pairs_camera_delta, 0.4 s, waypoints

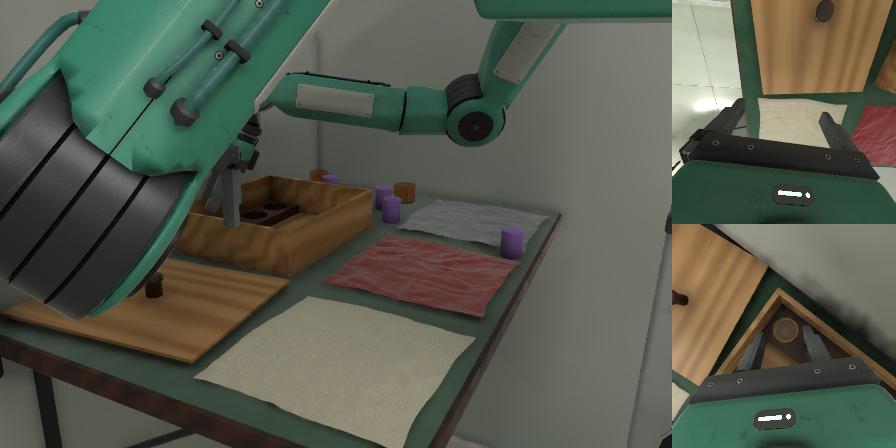R -222 -43 1038, -42 90 15, -32 -30 90, 56. L -165 6 688, -1 95 31, 56 -25 79, 110. Base. Camera 371, 1 -95 -31

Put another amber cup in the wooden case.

R: position x=+27 y=-47 z=+27 rotation rx=+0.1 ry=+5.6 rz=+1.7 | L: rotation rx=+0.0 ry=+0.0 rz=+0.1 | base forward=+0 left=+0 turn_left=+0.0
